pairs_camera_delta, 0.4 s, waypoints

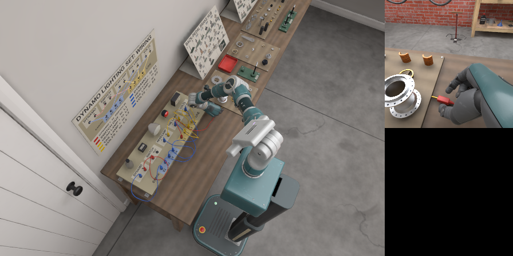R 166 -127 1732, 34 -5 94, 80 53 -26, 12, tips 15 28 124, 15 67 125, 7 44 74, -10 40 66, -21 39 60. Base. Camera 1482, 2 -46 -89

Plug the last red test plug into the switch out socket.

position x=+7 y=+7 z=+10 rotation rx=-0.5 ry=-0.2 rz=+0.1 grip=+1 thumb thumb_x=+0 thumb_y=+0 thumb_z=+0 index index_x=+0 index_y=+0 index_z=+0 middle middle_x=+0 middle_y=+0 middle_z=-1 ring ring_x=+0 ring_y=+0 ring_z=+0 little little_x=+0 little_y=+0 little_z=+0 | base forward=+0 left=+0 turn_left=+0.0
